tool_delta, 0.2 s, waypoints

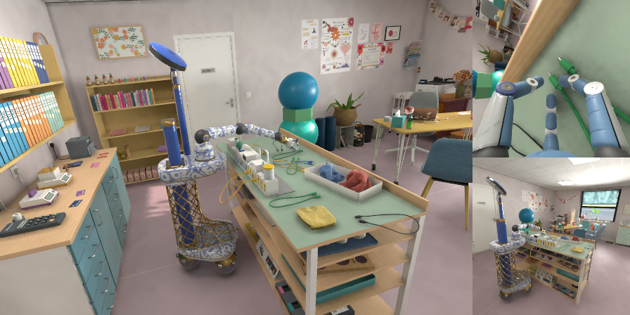R 467 762 2108, 68 58 44, -48 82 -32, 30, tips 0 -22 146, 20 11 147, -20 12 147. Base. Camera 1660, -3 36 93, 100 8 0

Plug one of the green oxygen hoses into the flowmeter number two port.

R499501514500500500501t500499500i500500500m500500500 B500500500
